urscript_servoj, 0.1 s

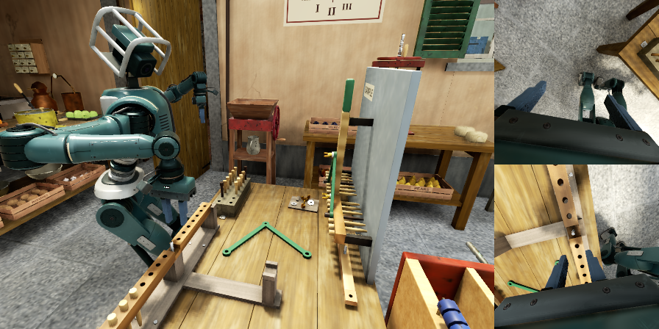R joints 85 130 -87 130 -88 88 -61, 169 -499 179, 0 -1 -100, -88 47 0, 34. L joints 94 74 -66 133 110 -109 63, 298 279 294, 0 0 -100, 0 -100 0, 110. Torso joints 348. Base. Camera 223 -1120 571, 21 91 -37, 97 -23 -1
servoj([1.4901, 2.2602, -1.5199, 2.2691, -1.5440, 1.5304, -1.0688]) # right
rq_move(176) # right
servoj([1.6348, 1.2864, -1.1535, 2.3204, 1.9267, -1.9031, 1.1001]) # left
rq_move(0) # left
set_torso([0.348])
set_base([0.000, 0.000, 0.0000])

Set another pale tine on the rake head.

servoj([1.4695, 2.1503, -1.4791, 2.3829, -1.5275, 1.5340, -0.8440]) # right
servoj([1.6422, 1.2824, -1.1492, 2.3149, 1.9359, -1.9111, 1.1022]) # left
set_torso([0.345])
set_base([0.000, 0.000, 0.0003])
